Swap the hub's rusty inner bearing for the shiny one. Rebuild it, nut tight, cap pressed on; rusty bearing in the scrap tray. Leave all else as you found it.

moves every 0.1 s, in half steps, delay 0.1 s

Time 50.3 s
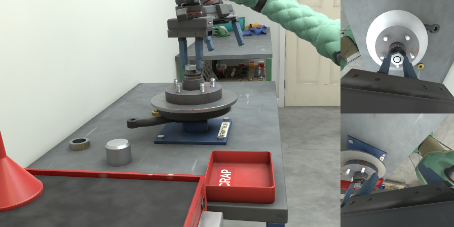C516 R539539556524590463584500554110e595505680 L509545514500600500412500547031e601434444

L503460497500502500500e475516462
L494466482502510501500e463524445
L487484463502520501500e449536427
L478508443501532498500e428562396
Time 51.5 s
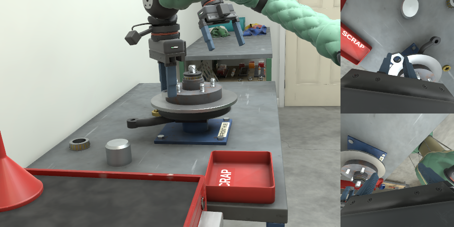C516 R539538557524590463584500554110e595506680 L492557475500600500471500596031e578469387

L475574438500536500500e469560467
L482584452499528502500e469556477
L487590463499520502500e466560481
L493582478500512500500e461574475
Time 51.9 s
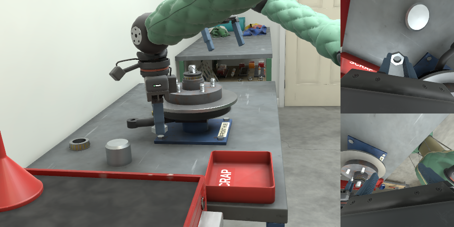C516 R539538556524590463584500554110e595506681 L487576464500600500493500600031e573481380

L497570487500508500500e462574478
L500554494e471550492
L501532498
L502514501
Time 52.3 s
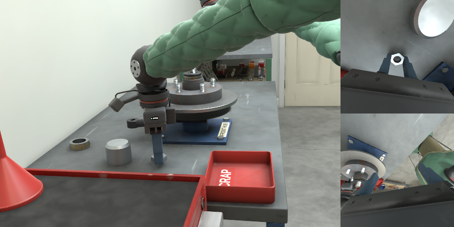C516 R539539556524590464584500554110e595506681 L486589463500600500496500600031e568491376

L504508499500500500518
hold
hold
hold
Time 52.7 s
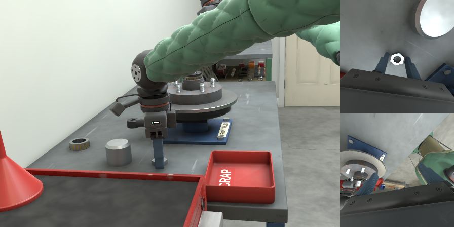C516 R539538556524590463584500554110e595506681 L486590463501600500496500600049e568491376

hold
hold
R485504486 L502470499500500500540
R464510470 L502442499500500500540
R446518455e444470454 L504414501501502502540
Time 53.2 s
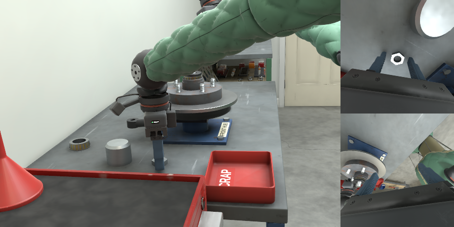C516 R536540554524590463584500554110e591504678 L486586463501600500496500600081e570489376

R433522447e434468444 L507398506501506504500e519466507
R426524442e425472437 L515390512500512506500e523460508
R424526441e424478435 L525392523500520508500e521464506
R422526441e423482430 L536402536500532515500e523472500
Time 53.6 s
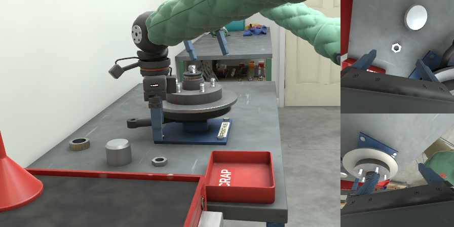C516 R521545543525590464584499555110e577497666 L488565465497600500503500600110e577480375

R420526440e424488428 L549416552503544519500e525480492
R431524447e432494435 L562446564509556523500e519496482
R442524454e442500444 L573466577510564525500
R466522471e460506463 L576486580514566524500
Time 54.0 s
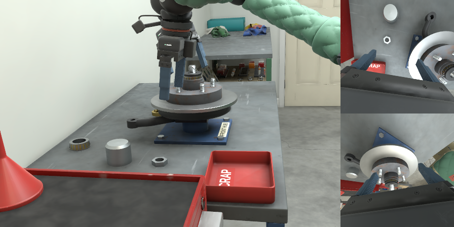C516 R504551531525590464584499555110e564495652 L499549478482598508540500592110e584476371

R485520486e474510479 L576496582519566523500
R495514495e484510490 L573508577520562520500
R501508498e487508493 L565518567519554515500
Re489504493 L541526542512534509500
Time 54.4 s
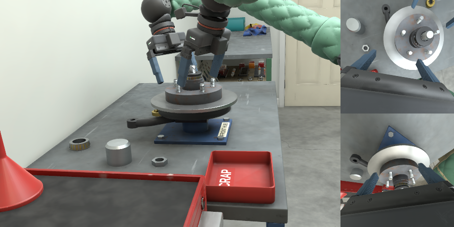C516 R500556528524590463584500555110e562496651 L515550495475592530578500563110e583484365

R501498498 L518530517507514504500
R502498499 L509524506
L504512499
hold
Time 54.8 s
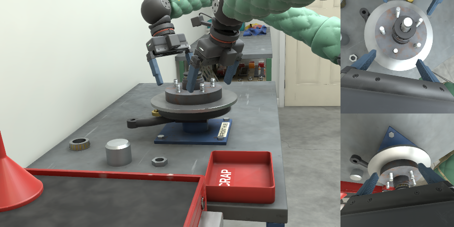C516 R500556528524590463584500555110e562496651 L519555499476590537584500554110e581487364

L502500499
hold
L502498499500502500500
hold
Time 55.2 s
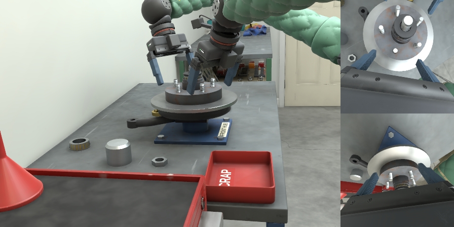C516 R500556528524590463584500554110e562496651 L519556499476590537584500554110e581487364

hold
R501510498 L501512498
R501524498 L500526500500498500500
R501528496 L499530502
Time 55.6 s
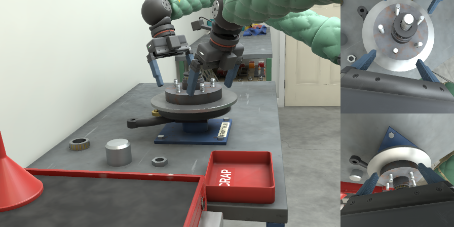C516 R500559528524590464584500554110e561497651 L519559499476590537584500554110e580489364

R503524495 L499524502
R506510491 L499512504
R509500488 L498502508
R512496487e491496487 L496496509
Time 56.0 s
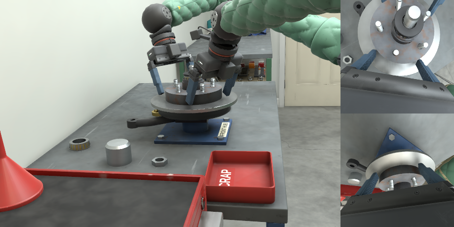C516 R501562527524590463584500554110e560498650 L518563501476590537584500554110e578490365

R512498487e491496487 L494496509
R510498484498502499500 L493496513
R513498481 L490496516
R514498479 L489496518
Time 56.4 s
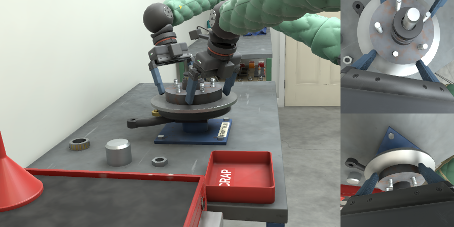C516 R501562527523590464584500555110e560497650 L518563501478591535584500554110e577489367

hold
hold
R516476479 L492474516e494500507
R516450477 L492450516e500492506
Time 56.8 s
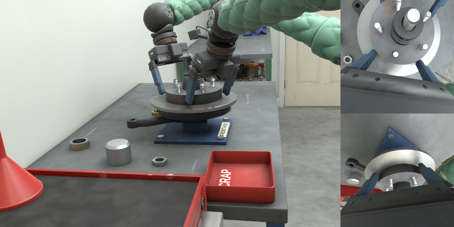C516 R501562527523591465584500555110e560496649 L518562501479592534584499554110e577488367

R518418478 L494416517e507484504
R521396476 L496394515e510480503
R518388478 L494386515e509482504
R516390477 L492388516e506482508
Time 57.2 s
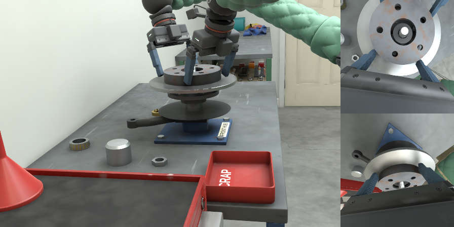C516 R501544527523591466584500555110e564490648 L518545501479592533584500554110e582482367

R515398483 L491394520e503484511
R519410490 L495406528e500482516
R527442509 L502438546e489484528
R536472530 L512470567e475486539
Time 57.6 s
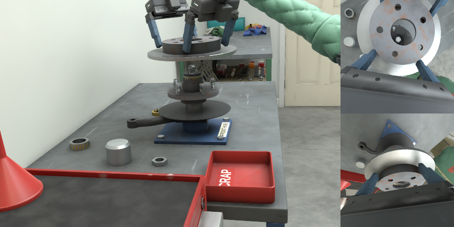C516 R502528530523591466584499554110e568486649 L519528504479592533584500554110e584477371

R542498552 L521496588e466486553
R547512564 L524512599e463484563
R548518568 L525518604e461484570
R549518566 L526516600e461486572
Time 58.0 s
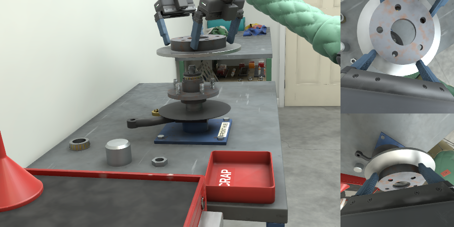C516 R508532548522591466584500555110e577493663 L525533521479592533584500554110e579471384

R550522563 L526518598e462488575
R550526563 L526522598e462488581
R546532560 L523528595e462492581
R543540557 L520538590e462494581
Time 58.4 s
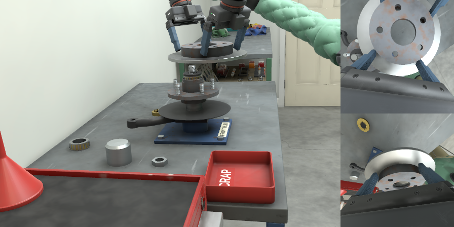C516 R516540566522591466584500555110e589505677 L533541539479592533584500554110e573467400

R541552550 L518550583e465500580
R538564543 L515558576e463506579
R533572531 L512566565e464510573
R530576520 L509572554e465514570
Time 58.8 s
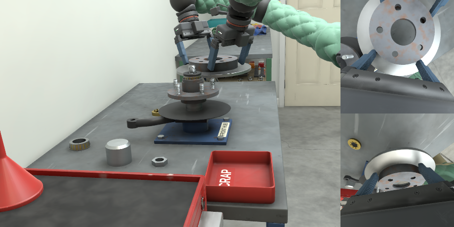C516 R521556579522591465584501555110e598519686 L538556553479592533584500554110e567466415

R528582511 L505578545e466518566
R524584504 L501580537e467522562
R520578495e499546510 L497572528e470522552
R518572488e494542507 L496564522e471524546
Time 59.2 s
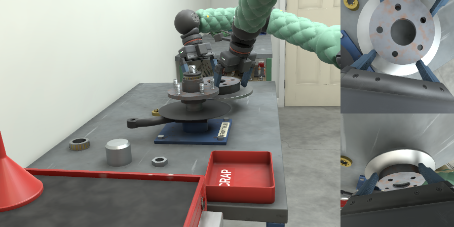C516 R523576584522591466584501555110e602529691 L540577558479592533584499554110e561470426

R515550483 L494542517e478520536
R515528481 L492522516e483516527
R515512481 L492506514e486512521
R515504481 L492498516e489510518
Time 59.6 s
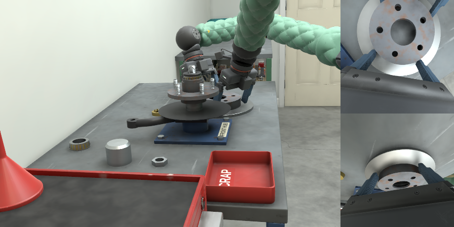C516 R523585585522591466584501555110e602533691 L540585558479592534584500554110e559472430

hold
hold
R510502486 L495496511
R506500491 L498496506
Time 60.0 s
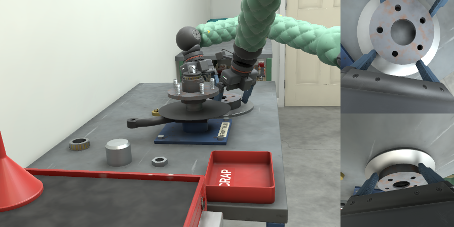C516 R523585585522591465584501555110e602533691 L540586559478591535584500554110e559472430

R502500499 L502496499
R498498506 L506492493
R498476508 L509474490
R499448504 L506448491
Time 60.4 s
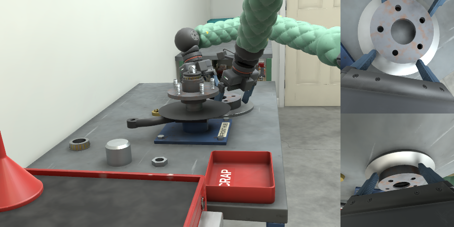C516 R523584586524590463584500554110e602534692 L541584558477590536584500554110e560471428

R499420498 L504422493e515486473
R498404491 L499404489e519484466
R496396483 L496396483e522488456
R492394473 L492396473e519494449
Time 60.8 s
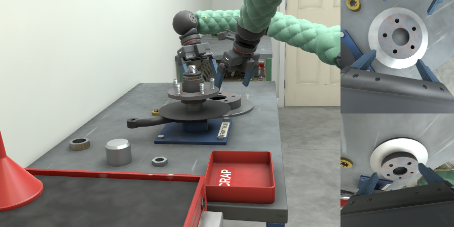C516 R522565584524590463584500554110e601528690 L540565555476590537584500554110e566466419

R488400460 L487402463e517500444
R485406446 L482408452e518504439
R482420435 L476420440e517512434
R479428422 L473428431e514518429
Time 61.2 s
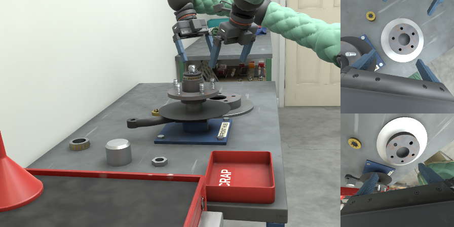C516 R518545574524590463584500554110e592515683 L536545545476590537584500554110e572465404

R474442410 L469444420e513524425
R470458408 L467460413e515528425
R470470401e433446431 L464468408e515534425
R468478399e432450427 L464478408e515538425
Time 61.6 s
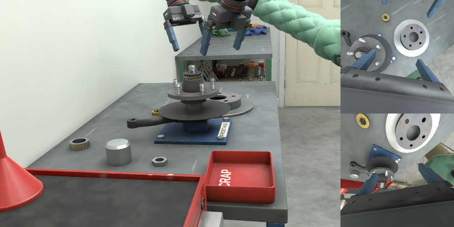C516 R511536554524590463584500554110e579502669 L528536527476590537584500554110e578470386

R468492399e431462424 L464494408e512542429
R471510404e434476429 L465512410e508546436
R475538415e438492436 L469540422e502550445
R479562429e443506448 L475562438e495550455
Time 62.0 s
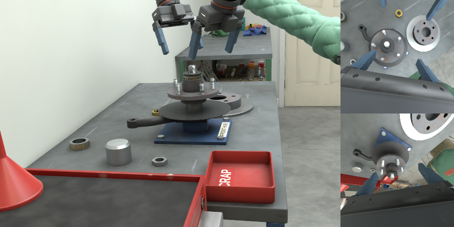C516 R504539533524590463584500554110e566495654 L520539508476590537584500554110e581479371

R489572456e455518466 L485572461e486544474
R496572474e466522479 L493570480e483536487
R501552490 L498552493e483526494
R503534497 L503534497
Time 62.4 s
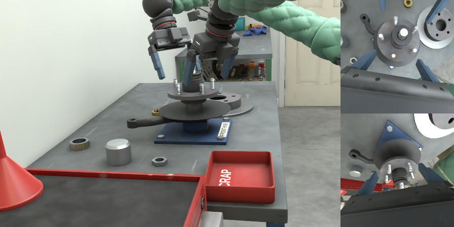C516 R502554526524590463584500554110e560498650 L517554502477590537584500554110e580485367

R502514499 L502516499
R502508499 L503508497
hold
R502500499 L502500499
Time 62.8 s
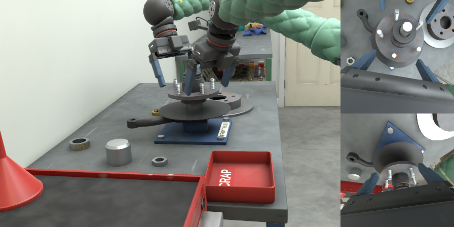C516 R502557526524590463584500554110e560499651 L517557502476590537584500554110e579486367

hold
hold
hold
hold
R502514499 L501512498502500501500
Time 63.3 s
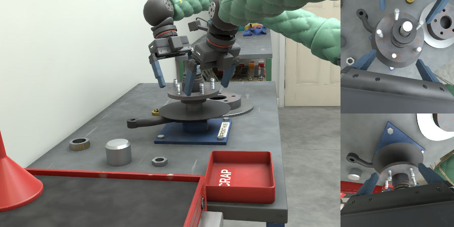C516 R502557526524590463584500554110e560499651 L517557502476590537584500554110e579486367

R502528499502500501500 L501528498
R501532496 L498532499
R503526495 L499526502
R508514492 L498514506
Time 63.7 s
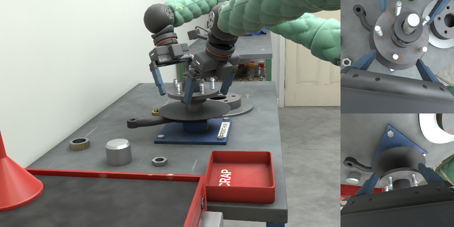C516 R502564525524590463584500554110e558502651 L516564502476590537584500554110e577489367

R509502490 L497502510
R509496490 L498496508
R506496491e491496487 L499496504
R506496491 L497496503
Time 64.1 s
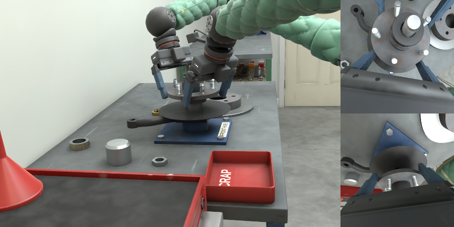C516 R503565524524590464584500554110e558501650 L516565504476590537584500554110e575489369

R507496489 L496496507
Le489502512
L496496507501500502500
hold
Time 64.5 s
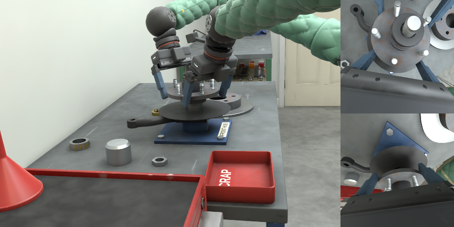C516 R503565524523590464584500554110e558501650 L516565504477590536584500554110e575488370

hold
R509474488 L496474507
R512448487 L496448509
R512418487e502476486 L496418509
R514398485e503468482 L497398510
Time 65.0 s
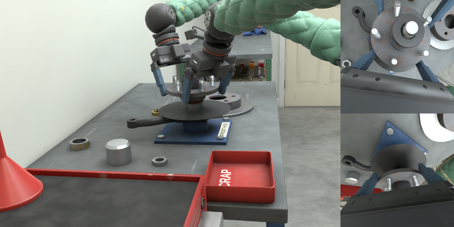C516 R503559524523591465584499554110e559498649 L515559504478591536584499554110e577486370

R514390485e501470482 L498388508
R512394487e501474482 L496390509
R511402490e502476484 L496400514
R515418500e504484491 L498416522
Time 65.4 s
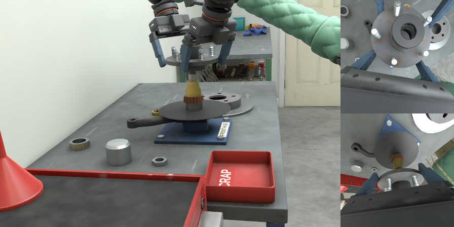C516 R503538524523591465584500554110e563490648 L516538504478591535584500554110e582479370

R524450521e511500513 L507446543
R532482543e520518534 L518480565
R540504562e528532551 L524502585
R544518576e535544563 L529516596
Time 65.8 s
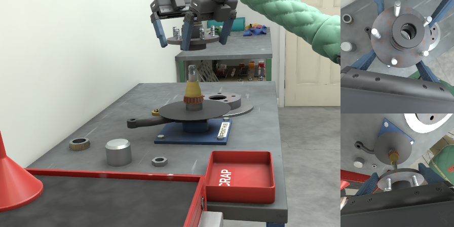C516 R506531533523591465584500554110e570492656 L519531513477591535584500554110e580474379

R546524578e539548564 L530522599
R544524576e542550561 L531524597
R545524574e545552559 L531524595
R545526574e545556557 L531524595
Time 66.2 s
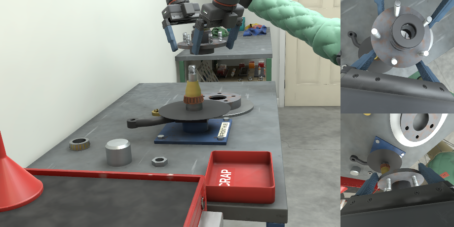C516 R514538552523591465584500554110e582503671 L527538532477591535584500554110e574468395

R543534573e547558556 L530530592
R542544571e547562551 L528540590
R538554561e544564547 L524554581
R534564552e539560539 L521564572
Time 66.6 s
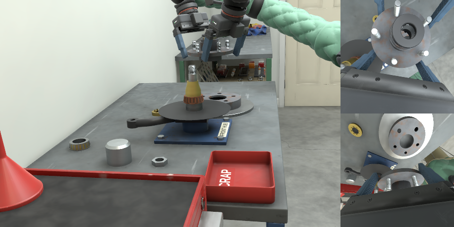C516 R521548570522591464584500554110e594516684 L534547551477591535584500555110e569465413

R527574538 L514572557
R523582524 L509578544e468516568
R520582511 L506580531e470520560
R516574502 L503572521e470522550
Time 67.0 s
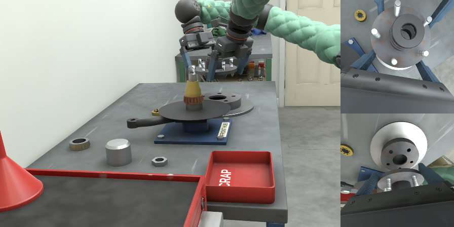C516 R524566580522591464584500554110e600528690 L537566560477591536584500555110e563467426

R512554495 L499550512e476520537
R511534490 L497532510e481518526
R511516488 L498514508e485516519
R509506488 L496504507e488512515
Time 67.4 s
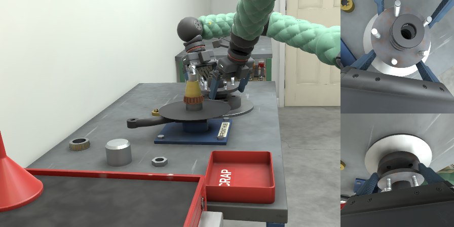C516 R525578582523591464584500554110e601531691 L538578562477591536584499554110e561469430

R509500490
hold
hold
R506496493 L497496503
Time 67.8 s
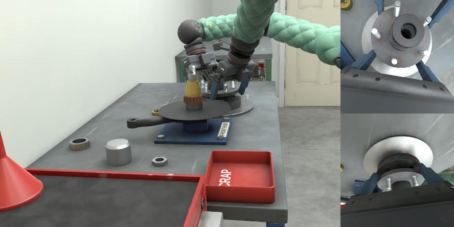C516 R525579582523591464584500554110e601531691 L538579562477590536584499554110e561469430

R502496499 L501496498
R499496504 L504496493
R496492509 L509492488
R496472507 L509472490
